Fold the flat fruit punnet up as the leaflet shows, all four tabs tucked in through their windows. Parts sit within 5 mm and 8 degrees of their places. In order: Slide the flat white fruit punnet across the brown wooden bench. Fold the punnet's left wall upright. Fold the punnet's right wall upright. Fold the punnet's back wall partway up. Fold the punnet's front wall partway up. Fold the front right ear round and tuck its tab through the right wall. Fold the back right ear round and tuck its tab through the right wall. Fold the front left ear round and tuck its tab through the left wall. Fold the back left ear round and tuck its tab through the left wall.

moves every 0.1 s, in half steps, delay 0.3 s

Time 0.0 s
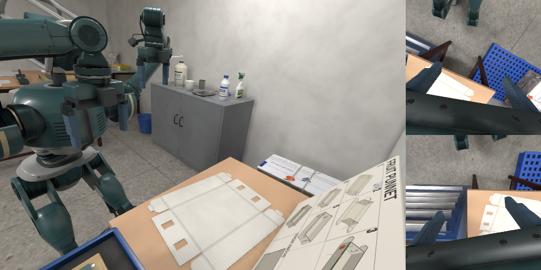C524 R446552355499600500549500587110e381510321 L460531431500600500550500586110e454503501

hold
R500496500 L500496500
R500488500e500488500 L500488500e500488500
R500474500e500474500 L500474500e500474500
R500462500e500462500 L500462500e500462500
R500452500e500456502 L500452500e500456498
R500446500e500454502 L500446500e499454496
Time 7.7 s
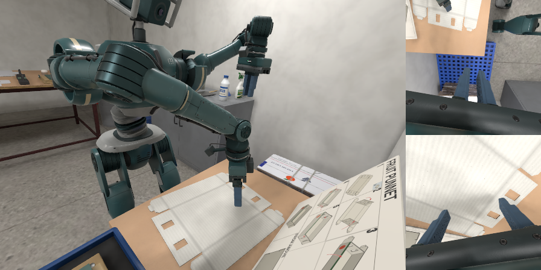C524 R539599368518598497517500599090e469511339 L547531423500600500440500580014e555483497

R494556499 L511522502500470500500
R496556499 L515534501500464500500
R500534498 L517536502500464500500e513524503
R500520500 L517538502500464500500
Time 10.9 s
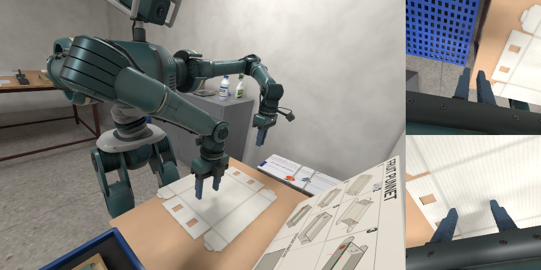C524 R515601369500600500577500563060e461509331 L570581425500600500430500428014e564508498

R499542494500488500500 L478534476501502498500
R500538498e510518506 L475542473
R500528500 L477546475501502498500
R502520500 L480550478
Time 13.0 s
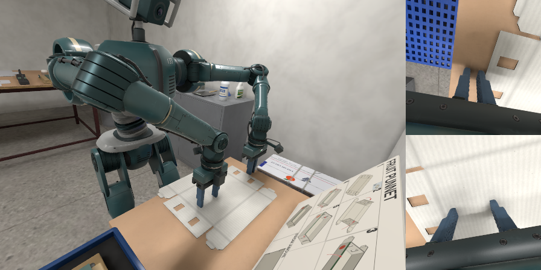C524 R516609370501600499570500571060e464514333 L563608414503600502428503431013e569518478

L491506488
L488504486
L491504490
L494500493
L494496493
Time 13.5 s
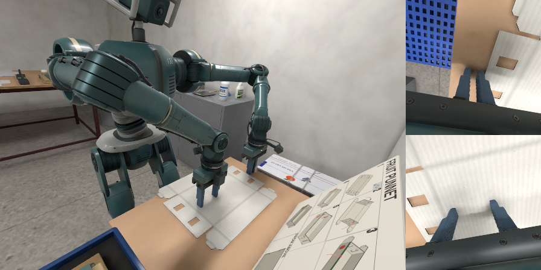C524 R516609370501600499570500571060e463514333 L563608413503600503428504431013e569518477

L494488491
L494480491
L491476490495500505500
L489476488
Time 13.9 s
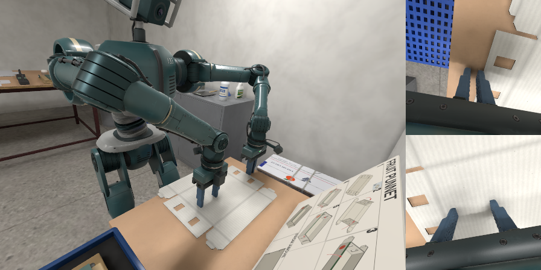C524 R516609370501600499570500571060e463514333 L562608413504600503428505431012e569518476

L488476486495502505500
L486476485493502506500
L484478483492502508500
L481480480492500510500
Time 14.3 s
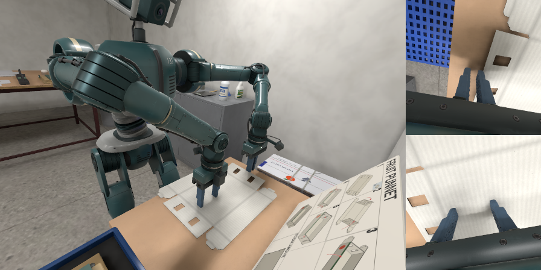C524 R516609370501600499570500571060e463514333 L561604412503600502428504431012e569516478

L476486475489500513500
L470492470483502516500
L464504463480502521500e500508502
L463506464480500521500
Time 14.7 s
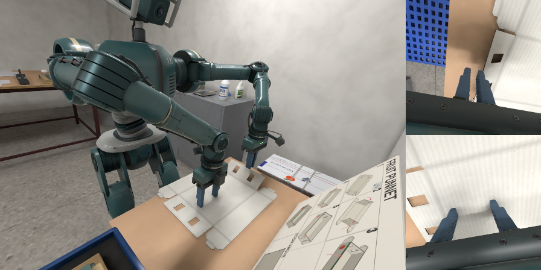C524 R516609370501600499570500571060e463514333 L559598410498600498428497431012e568515480

L463510466485500516500
L463512468
L468520469497500505500
L471526472
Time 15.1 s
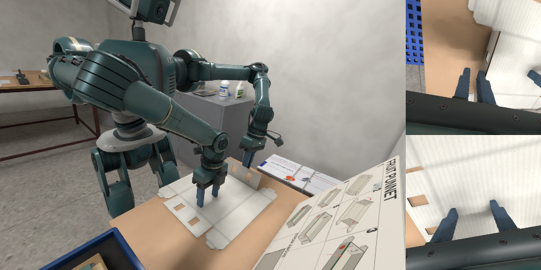C524 R516609370501600499570500571060e464514333 L552598403486598487429481433013e568516480

L478528478502500500500
L484528483503500497500
L489524488503500497500
L494520493503500497500
